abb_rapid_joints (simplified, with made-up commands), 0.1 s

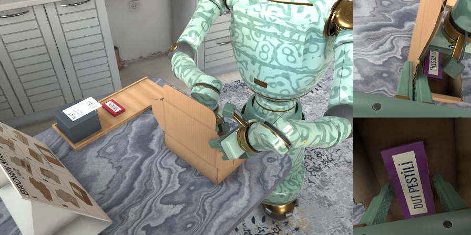R joints 74 -3 -64 71 99 -129 21, 534 43 37, 0 -1 -100, 100 -3 0, 65. L joints 67 23 -23 73 126 -120 -21, 614 140 164, -2 -76 -65, -100 4 -1, 2. Torso joints 212. Base. Camera 1082 493 752, -52 -55 -65, -70 72 -5
T_ROB_R: MoveAbsJ [74.3,-3.1,-64.2,70.7,98.5,-129.2,20.8], v10, fine, tool0;
T_ROB_R: g_MoveTo 64.9;
T_ROB_L: MoveAbsJ [66.9,23.0,-23.4,73.4,126.2,-120.4,-20.6], v10, fine, tool0;
T_ROB_L: g_MoveTo 2.4;
Set_torso [211.8];
Set_base [0.0,0.0,0.0];

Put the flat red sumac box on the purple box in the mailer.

T_ROB_R: MoveAbsJ [74.5,-3.0,-64.3,71.2,99.0,-129.5,21.3], v20, fine, tool0;
T_ROB_L: MoveAbsJ [66.9,23.0,-23.4,73.4,126.3,-120.4,-20.6], v10, fine, tool0;
T_ROB_L: g_MoveTo 0.4;
